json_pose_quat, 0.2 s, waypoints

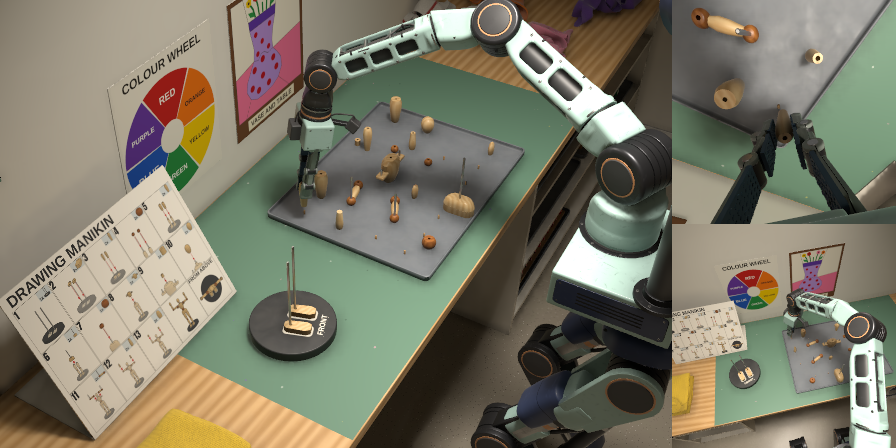R 682 48 91, 10 10 -99, -71 70 0, 20. Base. Camera -173 1364 1339, 38 -65 -65, -86 -51 0
{"arm": {"position": [0.682, 0.048, 0.091], "rotation": [0.064, -0.386, 0.920, 0.027], "gripper": 0.020}, "base": [0.000, 0.000, 0.000]}

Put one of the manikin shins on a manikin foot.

{"arm": {"position": [0.666, 0.077, 0.128], "rotation": [0.062, -0.390, 0.918, 0.027], "gripper": 0.000}}
